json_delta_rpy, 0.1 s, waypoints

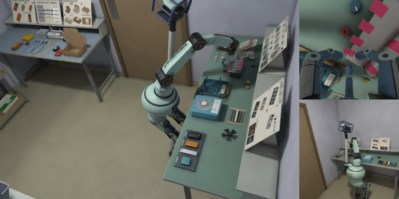R 337 444 89, -7 -1 -100, 99 13 -7, 33, tips 0 -25 133, 21 12 133, -21 12 133. Base. Camera 849 -1249 1569, -47 53 -71, 85 50 -18

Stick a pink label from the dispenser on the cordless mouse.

{"arm": {"position": {"x": -1.4, "y": 0.3, "z": -19.0}, "rotation": {"roll": 0.1, "pitch": -0.1, "yaw": 0.0}, "thumb": {"thumb_x": 0.0, "thumb_y": 0.1, "thumb_z": -0.1}, "index": {"index_x": -0.2, "index_y": -0.6, "index_z": -0.5}, "middle": {"middle_x": -0.2, "middle_y": 0.2, "middle_z": 0.1}}, "base": {"forward": 0.4, "left": -0.4, "turn_left": 0.0}}
